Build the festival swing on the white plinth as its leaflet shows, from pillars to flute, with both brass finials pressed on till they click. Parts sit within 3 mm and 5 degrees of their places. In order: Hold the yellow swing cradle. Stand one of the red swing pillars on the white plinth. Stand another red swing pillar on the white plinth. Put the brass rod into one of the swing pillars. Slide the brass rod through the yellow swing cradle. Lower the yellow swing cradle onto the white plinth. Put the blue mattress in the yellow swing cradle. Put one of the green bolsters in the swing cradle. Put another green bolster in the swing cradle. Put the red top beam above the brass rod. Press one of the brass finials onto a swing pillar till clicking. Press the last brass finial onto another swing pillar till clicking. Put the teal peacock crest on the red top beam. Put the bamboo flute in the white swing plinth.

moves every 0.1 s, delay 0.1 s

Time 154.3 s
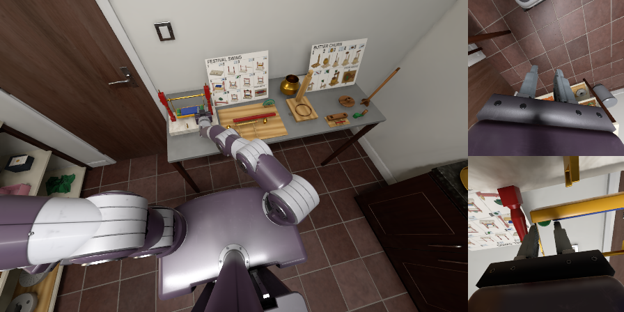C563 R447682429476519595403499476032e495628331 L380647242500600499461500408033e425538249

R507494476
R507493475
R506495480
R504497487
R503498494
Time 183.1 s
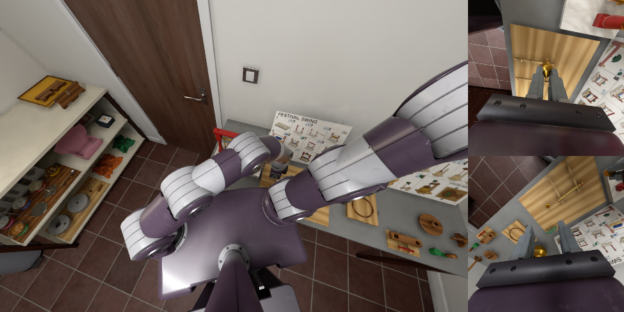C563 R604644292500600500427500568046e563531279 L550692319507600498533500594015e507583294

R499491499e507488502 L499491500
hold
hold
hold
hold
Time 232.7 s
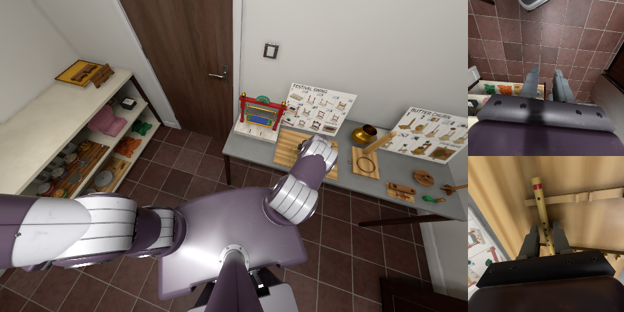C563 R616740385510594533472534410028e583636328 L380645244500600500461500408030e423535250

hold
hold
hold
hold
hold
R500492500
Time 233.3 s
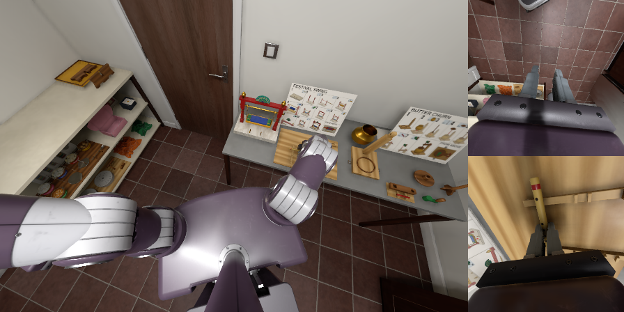C563 R616740385510594533472534410011e583636327 L380645244500600500461500408030e423535249

R499485500
R493476502
R486472505
R475476510
R465484515
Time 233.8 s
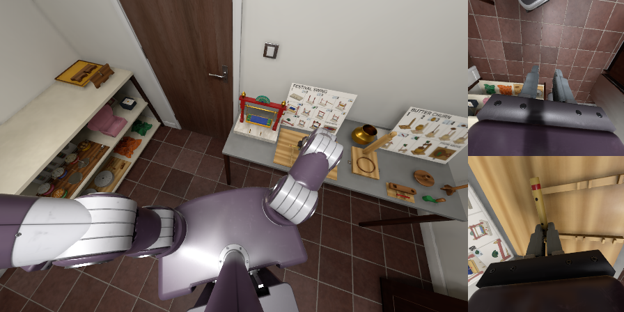C563 R611730387510594533472535410011e580623330 L380645244500600500461500408030e423535250

R456488519
R451489521
R449489522500500500500
R448489522
R448488523
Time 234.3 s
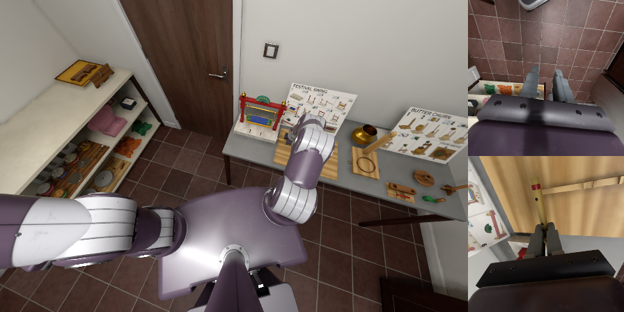C563 R589725396510594533472535410011e570616338 L380645244500600500461500408030e423535249

R449489522
R449489522
R448489522
R448489522
R450490521
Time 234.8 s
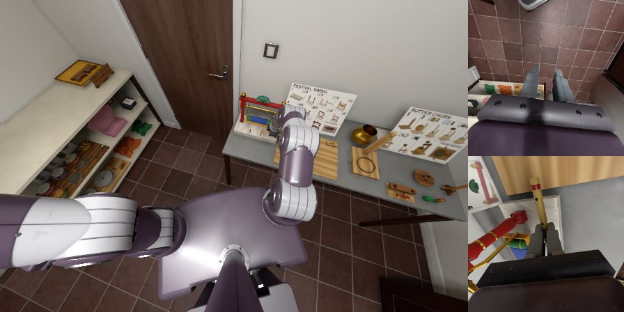C563 R559719409510594533472534410011e549612346 L380645244500600500461500408030e423535249

R453491519500501500500
R459495517
R469506513
R478516509
R489520504
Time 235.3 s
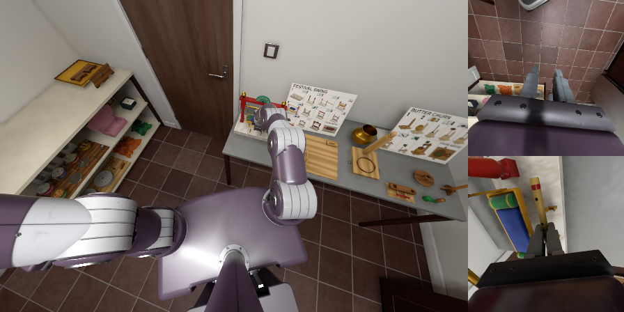C563 R540720418511594532471534410011e537620347 L380645244500600500461500408030e424535249

R497517501
R501509500
R501502499
R501499499
hold
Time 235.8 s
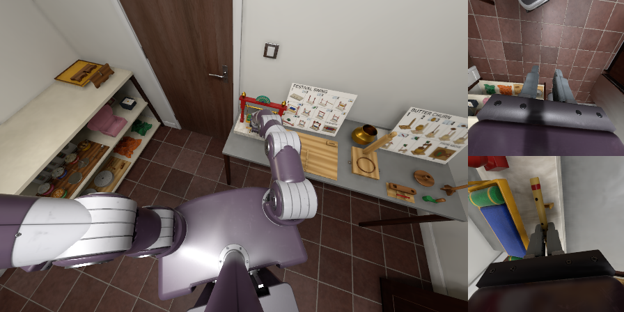C563 R538725418511594533471534410011e536626347 L380645244500600500461500408030e423535249

hold
R500501500501500500500
R499503500502500500500
R498504501503500500500
R497505501503500500500
R498506500
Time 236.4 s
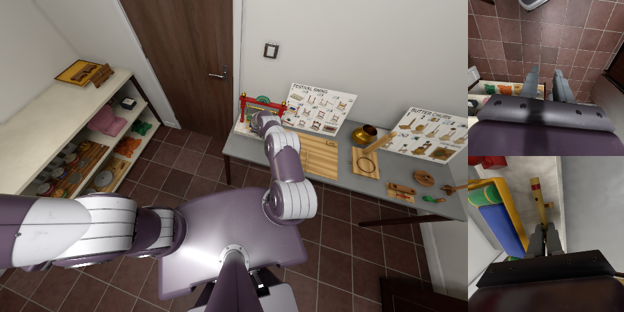C563 R538726419511593535471536411011e536627346 L380645244500600500461500408030e423535249

R500507500502500500500
R501507500
R501507499
R501505499500500500500
R501505498
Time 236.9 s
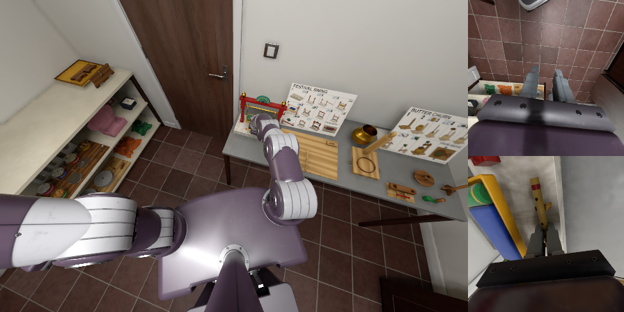C563 R537730419511592537471538412011e535632345 L380645244500600500461500408030e424535249

hold
hold
hold
R500499499500500500515
hold
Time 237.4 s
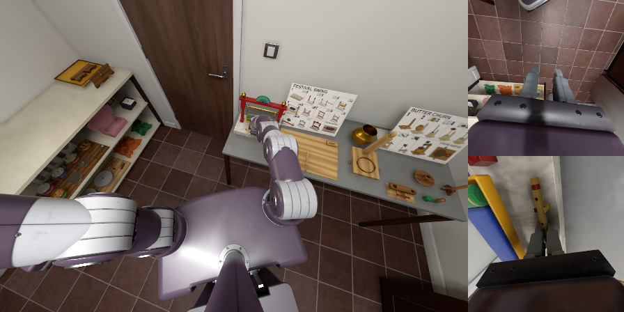C563 R537732419511592537472538412012e535633345 L380645244500600500461500408030e424535249

hold
hold
hold
hold
R501498499
R500496498
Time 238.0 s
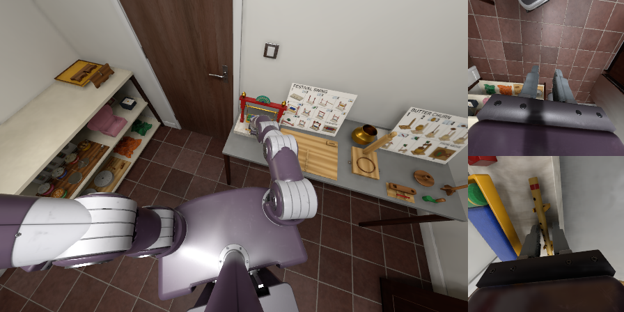C563 R537732419511592537472538412026e535633345 L380645244500600500461500408030e424535249

R500493496
R499485493
R497476490
R495470484
R493469477
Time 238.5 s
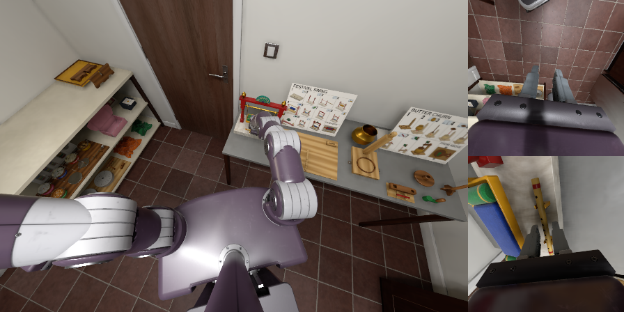C563 R536724416511592537472539412026e534620345 L380645244500600500461500408030e423535249

R491469469
R489471463
R488473461
R489475463
R491482472
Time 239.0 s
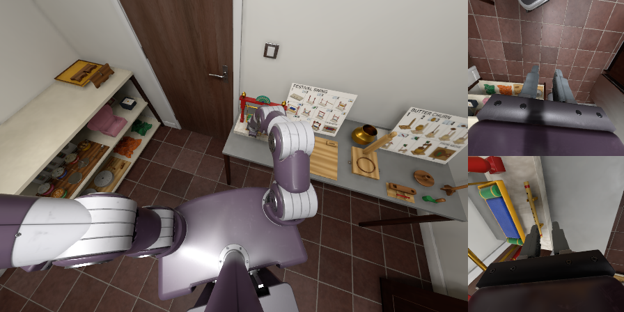C563 R532710401511592538472539413026e532604337 L380645244500600500461500408030e424535249

R495489482
R498495491
hold
hold
hold
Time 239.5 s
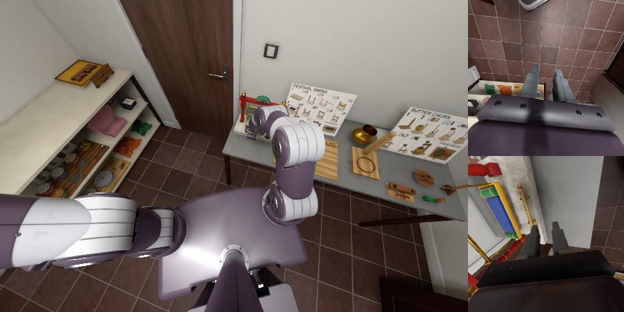C563 R529705393511592537472539412026e530597331 L380645244500600500461500408030e424535249

hold
hold
R501499499
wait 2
R502499500
R504498504499501499500
R507498509498502498500
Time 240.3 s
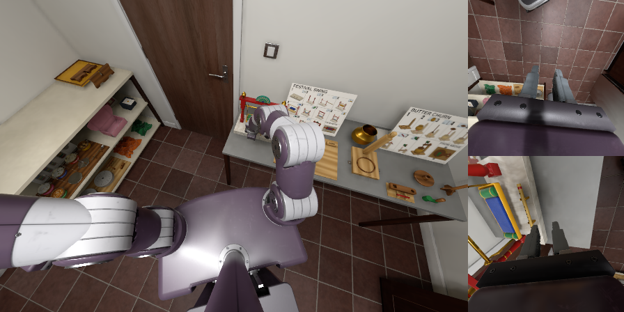C563 R529705393511592537472538412026e531597332 L380645244500600500461500408030e424535249

R510498515496502498500
R512497519494501499500e504502521
R511498520492501500500
R508499518492501502500
R504499515492500504500
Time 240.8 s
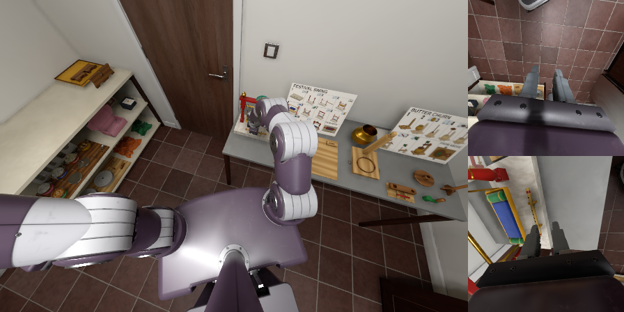C563 R534704402514595527470530409026e533598342 L380645244500600500461500408030e424535249

R501499512493498506500e507505517 Le500500499
R499499509495498506500e506503513
R499499504497498504500e504503508
R499499502499499502500e502502503
R500499500500500501500e501501501
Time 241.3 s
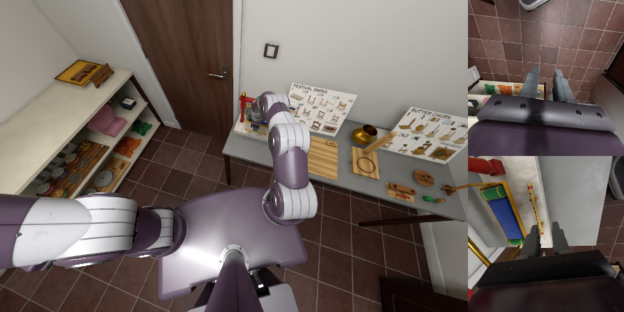C563 R534704407506598517470518406026e535601347 L380645244500600500461500408030e424535249

Re501500500
hold
hold
hold
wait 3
R501503501501500500500
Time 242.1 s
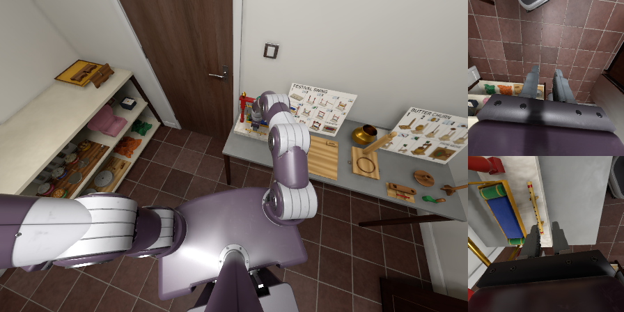C563 R534704407505598517470518406026e535601347 L380645244500600500461500408030e424535249

R502509504502500500500
R504517508504500499500
R506524512507500498500
R506527513508500498500
R505527513507500498500
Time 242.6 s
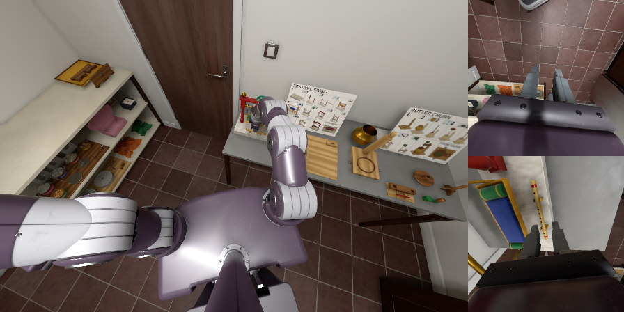C563 R535714412507597524470525408026e536611348 L380645244500600500461500408030e424535249

R504526511505500498500
R504524509
R503518507502500500500
R502513504502500500500
R501506502
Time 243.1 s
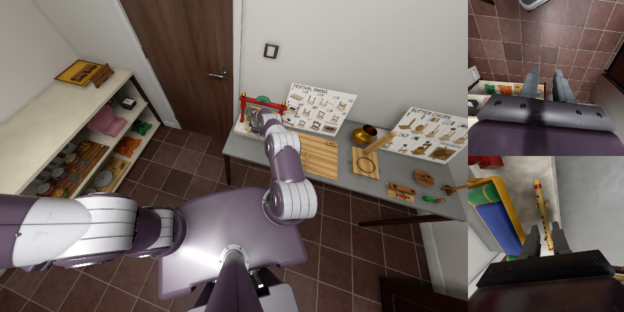C563 R537725417509595529471530409026e536626347 L380645244500600500461500408030e424535249

hold
hold
hold
R501503500
R501506501
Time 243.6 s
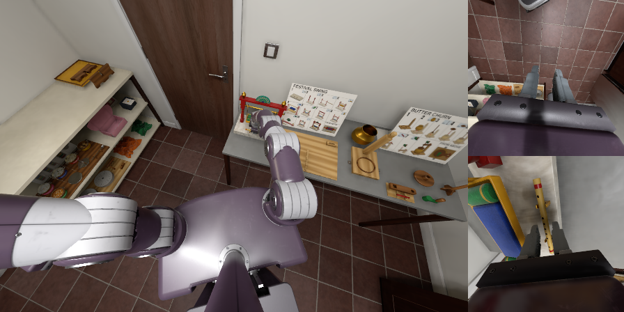C563 R537726418509595529471531409026e536627347 L380645244500600500461500408030e424535249

R501510502
R501511503
R502510502
R501506501
R501503500
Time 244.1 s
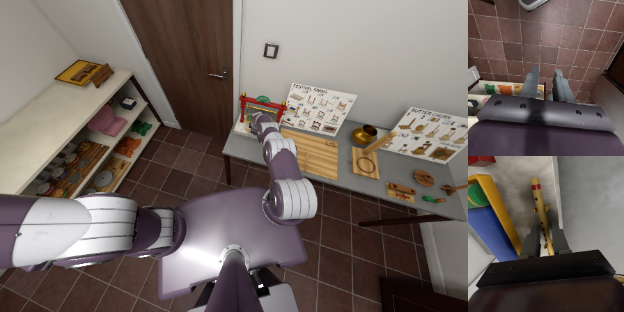C563 R537731419509595529471530409026e536637346 L380645244500600500461500408030e424535249

hold
hold
hold
R500499499500500499474
hold
hold
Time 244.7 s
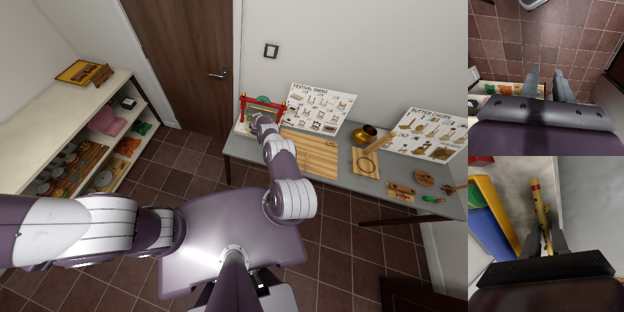C563 R537732419509595529471531409011e536637345 L380645244500600500461500408030e423535249

hold
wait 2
R501499499502500500500
R501499500503500500500
R501499500504500499500
R501499500505500498500
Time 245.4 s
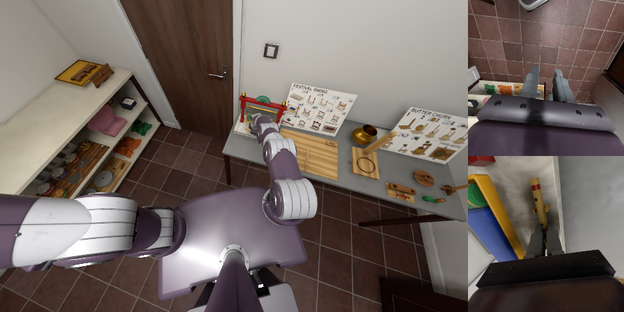C563 R537732419510594531471533410011e536636345 L380645244500600500461500408030e424535249

R501499499506500498500
R501499499506500498500
R501499499506500498500
R500499499505500498500
R500499499504500498500
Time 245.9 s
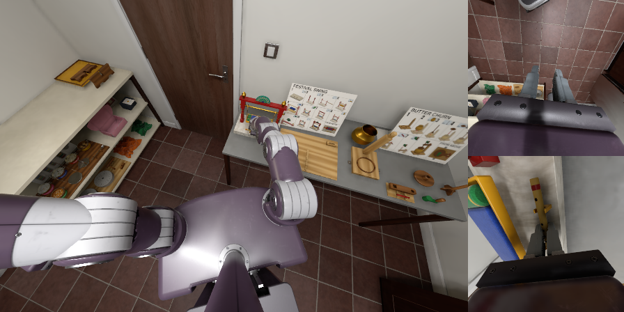C563 R538732419513590542472544415011e535634343 L380645244500600500461500408030e424535249

R500499499504500499500
hold
hold
hold
R501500499500500500511
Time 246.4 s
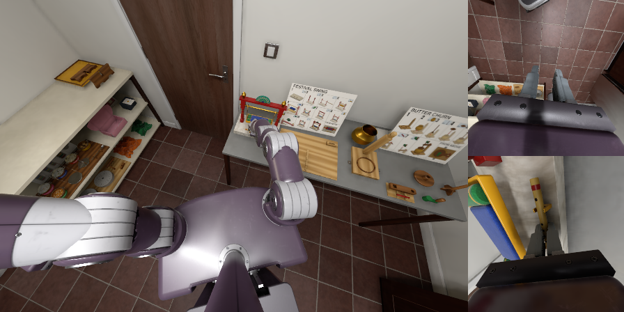C563 R537732420514588546473548416011e535635341 L380645244500600500461500408030e424535249

R501499499
hold
hold
hold
hold
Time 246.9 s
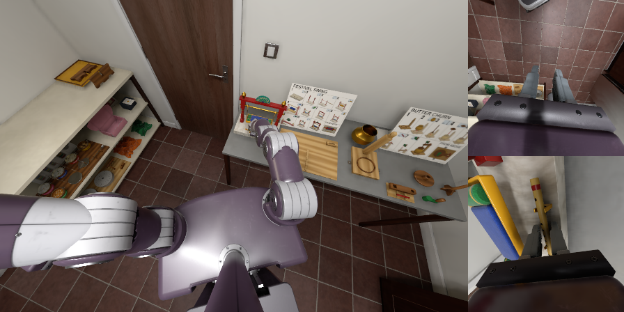C563 R537732420514588546473548417021e535635341 L380645244500600500461500408030e424535249

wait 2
R500498498
R500496497
R499491495
R498482492
R497475488
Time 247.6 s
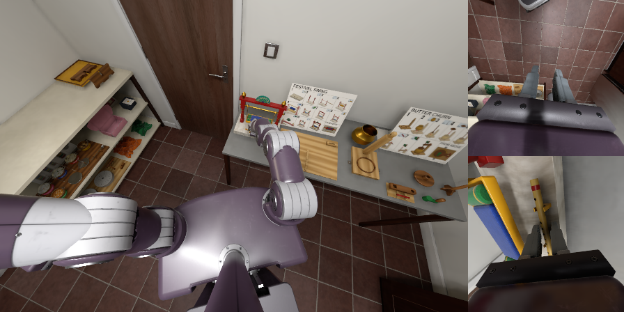C563 R537729418514588546473548416022e534633341 L380645244500600500461500408030e423535249

R496475488
R497482490
R499490494
hold
hold
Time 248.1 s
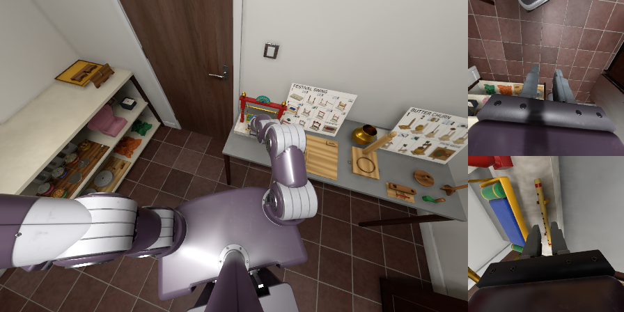C563 R536721414514588546473548417022e534622338 L380645244500600500461500408030e424535249

hold
R501501501498500500500
R502504503495500501500
R503508505492500503500
R503510507491500504500
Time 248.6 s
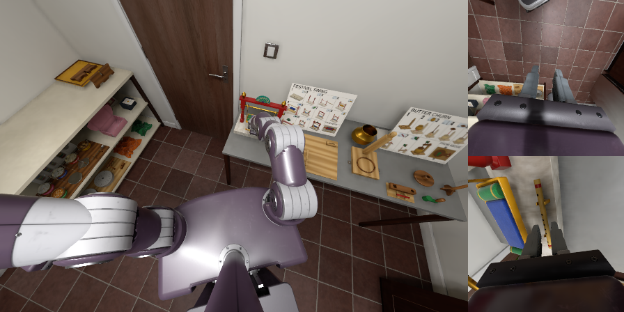C563 R536723415513591540472542414022e534622344 L380645244500600500461500408030e424535249

R503512508491500503500
R503512507492500503500
R502512506495500502500
R502510504498500501500
R501508502
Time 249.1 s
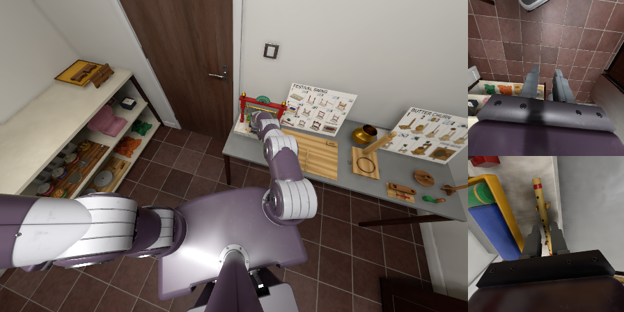C563 R537729418509596528471530409022e536631346 L380645244500600500461500408030e423535249

R501505501
hold
hold
hold
hold
R500501499
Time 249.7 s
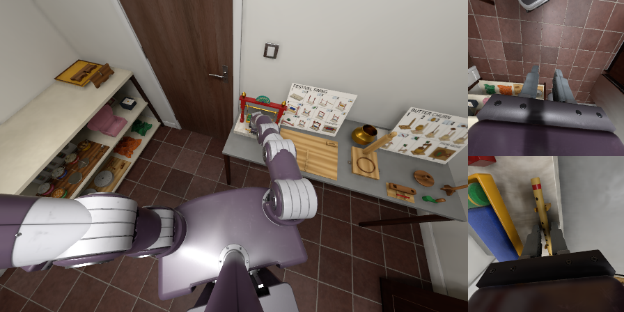C563 R537731419509595528471530409022e536637345 L380645244500600500461500408030e424535249

hold
hold
R501499500
hold
hold
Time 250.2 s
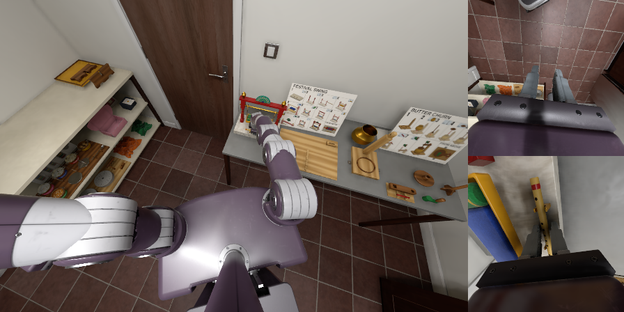C563 R537732419509595528471530409022e536638345 L380645244500600500461500408030e424535249

R500499499500500500478
hold
hold
R501499499
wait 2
R501499499502500500500
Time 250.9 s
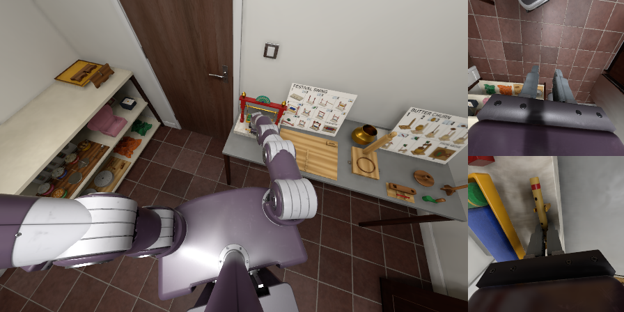C563 R537732419509595528471530409011e536638345 L380645244500600500461500408030e424535249

R501499500505500499500
R501498500507500498500
R501498500508500497500
R501499500509500497500
R501499500511500497500
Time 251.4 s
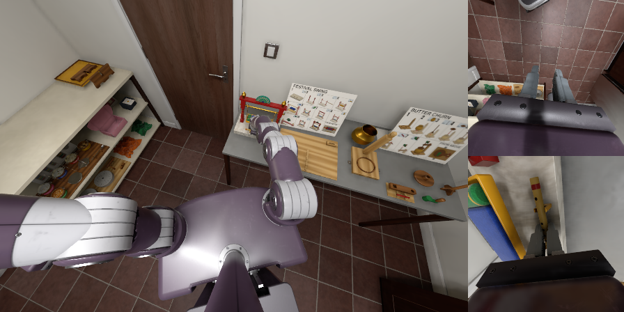C563 R537732420513591540472542414011e535634344 L380645244500600500461500408030e424535249

R501498499510500497500
R500499499507500498500e498505491
hold
hold
R501499499
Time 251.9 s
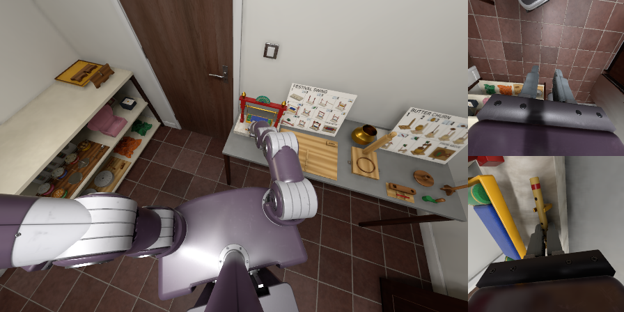C563 R537732420515585550474552419011e534636340 L380645244500600500461500408030e423535249

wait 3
R501499500
hold
hold
R501499499500500500510
R501499499500500500506
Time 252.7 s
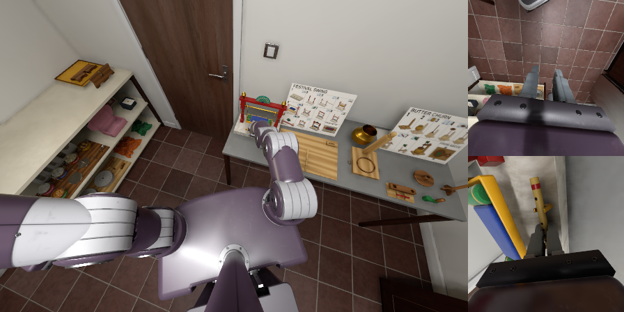C563 R538732420515586549474552419011e534636340 L380645244500600500461500408030e423535249

hold
hold
hold
R500499499
hold
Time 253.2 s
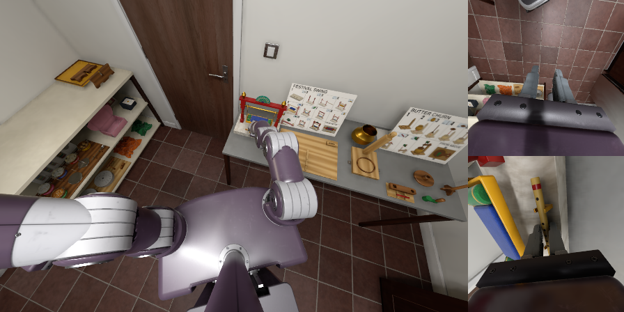C563 R537732420515586549474552419017e534636340 L380645244500600500461500408030e423535249

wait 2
R500497498
R500494497
R499488493
R498482489
R497474485501501501500
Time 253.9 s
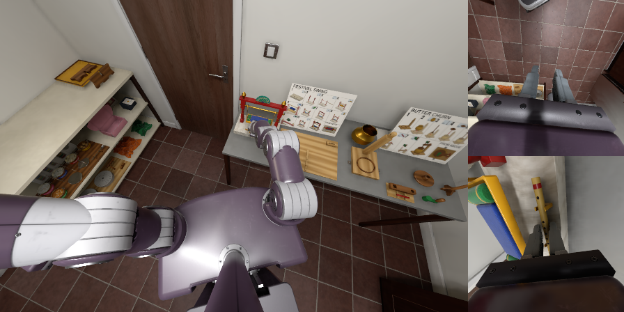C563 R537729418515586549474552419017e534633339 L380645244500600500461500408030e423535249

R499469483502503502500
R504472485503507505500
R510480491503511507500
R515485495504514509500e509485495 Le500501500
R517486497505515510500e510487494 Le500501500
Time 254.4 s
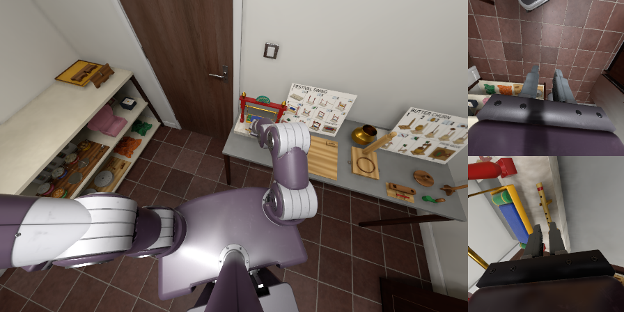C563 R538717412515584552463553424017e535621332 L380645244500600500461500408030e424535250

R518486497506515511500e511489492 Le500501500
R519486497506515511500e510491491
R518486497506515511500
R517486497506516510500e509492491 Le499500500
R518486496506516510500e508492491 Le501502500
